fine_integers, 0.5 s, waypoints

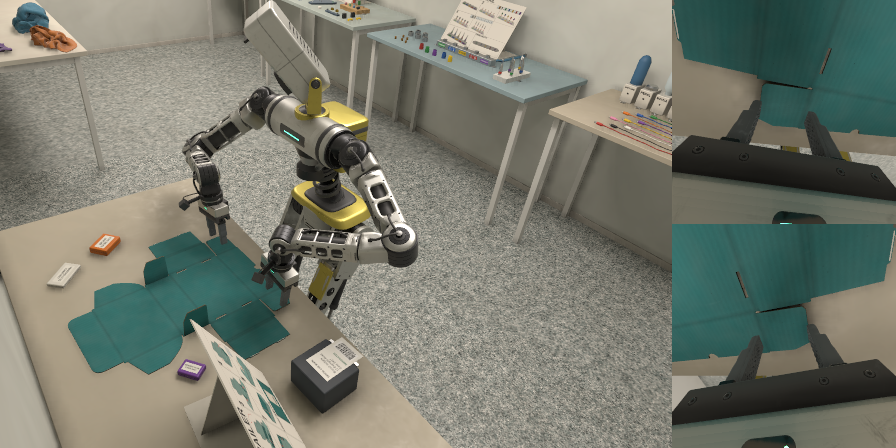R 333 -78 39, 0 15 -99, 0 -99 -15, 60. L 333 241 40, -1 -15 -99, 0 -99 15, 59. Base. Camera 924 1091 1030, -55 -59 -58, -76 64 7
33336,-7832,3918,-29900,-65,9,6003,33295,24070,3955,29877,-20,-96,5879,0,0,0

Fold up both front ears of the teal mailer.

33405,-7878,2253,-28856,-53,40,6002,33352,23971,2810,28619,-40,-93,5879,-2,-3,-3
